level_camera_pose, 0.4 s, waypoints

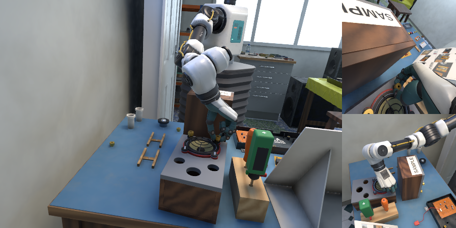R 166 320 652, -7 100 -1, 98 7 20, 10, tips 15 37 123, 23 62 125, 6 62 124, -10 40 64, -21 40 58. Base. Camera 456, 2 36 93, 100 -7 0
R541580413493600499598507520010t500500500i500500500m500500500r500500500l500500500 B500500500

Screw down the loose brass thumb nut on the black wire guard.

R541580413493600502594508466000t503526488i498487495m499486493r500500495l500500497
